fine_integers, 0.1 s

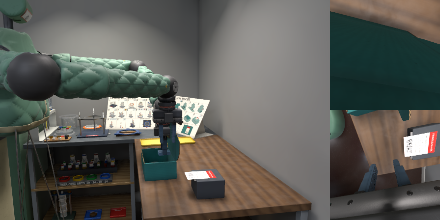R 781 -231 224, 0 0 -100, 99 16 0, 36. L 762 -37 118, 0 0 -100, 17 -99 0, 39. Base. Camera 790 -1261 503, -2 99 -15, 100 1 -2
78140,-23070,22393,-20331,-23874,-8,3557,76188,-3742,11781,31285,2661,36,3912,0,0,0

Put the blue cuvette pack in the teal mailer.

78141,-23094,22384,-20327,-23865,-16,3557,76180,-3777,10871,31295,2661,33,3679,1,2,2
